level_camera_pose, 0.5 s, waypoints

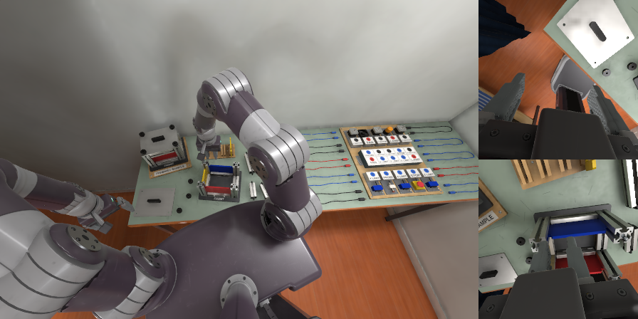R -124 716 428, -1 100 -1, 100 1 -1, 26. L -440 673 146, -1 100 0, 79 0 61, 94. Base. Camera 889, 0 87 49, 100 0 0
R469679357499600499600501499026 L390668287499600500579500561094 B500500500

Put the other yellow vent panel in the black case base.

R489695390500600499600500507026
